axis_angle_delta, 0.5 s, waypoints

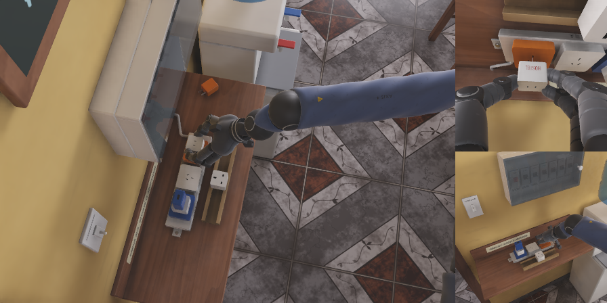R 853 -323 971, 57 31 -76, -46 89 1, 36, tips 0 -28 175, 15 30 177, -15 29 178. Base. Camera 463 4 2210, 23 -27 -93, -78 -63 -1

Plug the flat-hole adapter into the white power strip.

position: 0.0 0.1 -1.0; rotation: 0.69 0.37 0.63 0.9; gripper: 2.1; thumb: 0.0 2.5 -1.0; index: 0.0 -2.2 -0.7; middle: 0.0 -2.3 -0.7
base: 0.0 0.0 0.0
